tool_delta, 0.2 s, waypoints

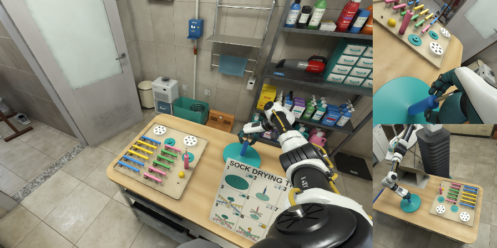R 315 654 578, 0 100 0, -90 -1 43, 25, tips 15 27 124, 24 67 125, 6 67 125, -10 40 66, -22 39 59. Base. Head -30 42. Camera 790, 0 67 74, 100 0 0

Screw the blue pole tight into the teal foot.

R500500500500500502491t500504500i500497500m500496500r500501499l500500500 B500500500
